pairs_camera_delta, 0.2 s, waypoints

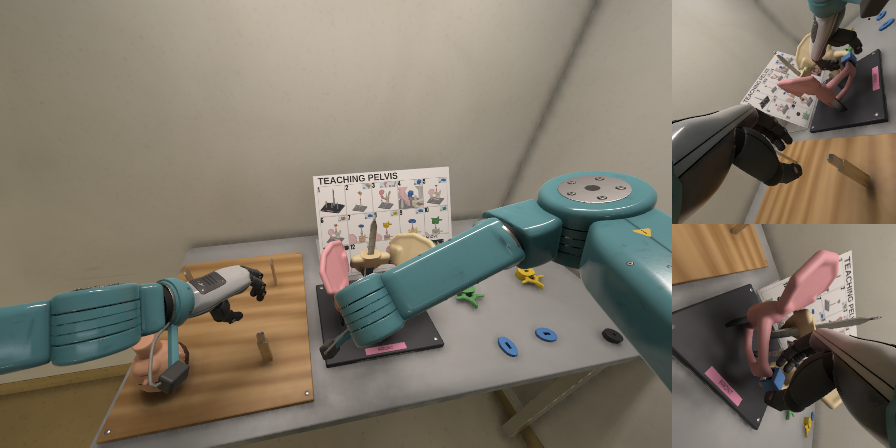R 105 181 492, 47 68 57, -13 -58 80, 40, tips 15 19 125, 24 74 126, 7 74 125. L -167 151 453, 5 59 81, -56 68 -47, 32, tips 15 -23 125, 23 -70 126, 7 -70 125. Base. Head -10 35. Camera 533, 0 -82 -57

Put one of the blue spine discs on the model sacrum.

R: position x=+0 y=-22 z=-15 rotation rx=+0.3 ry=-0.7 rz=+0.5 grip=+1 thumb thumb_x=+0 thumb_y=+0 thumb_z=+0 index index_x=+0 index_y=+0 index_z=+0 middle middle_x=+0 middle_y=+0 middle_z=+0 | L: position x=+0 y=+0 z=+0 grip=-1 thumb thumb_x=+0 thumb_y=+0 thumb_z=+0 index index_x=+0 index_y=+0 index_z=+0 middle middle_x=+0 middle_y=-1 middle_z=+0 | base forward=+0 left=+0 turn_left=+0.0 | head pan=-0.1 tilt=+0.1
